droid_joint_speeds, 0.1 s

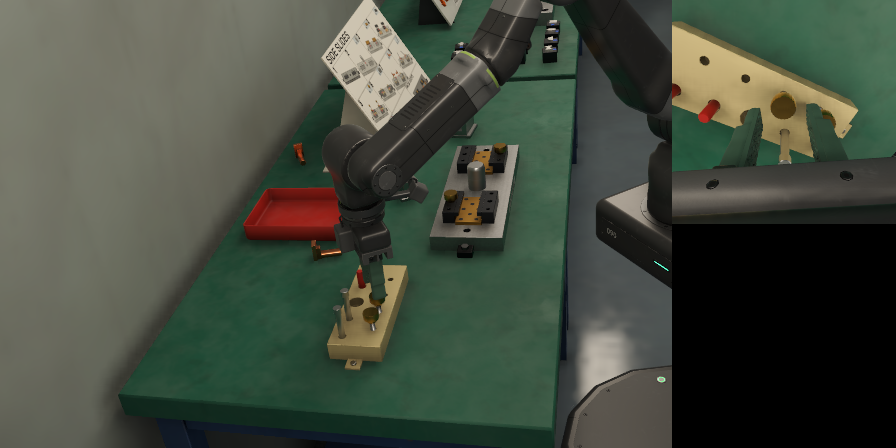R joints -3 49 68 0 62 11, 653 -33 87, 0 0 -100, 14 99 0, 38. Torso joints 472. Base. Camera 1015 976 830, -26 -82 -51, -91 38 -15

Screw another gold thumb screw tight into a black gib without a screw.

[-0.01, 0.03, 0.02, 0.00, -0.05, 0.01, 0.65, -0.001, 0.000, 0.000, 0.00]
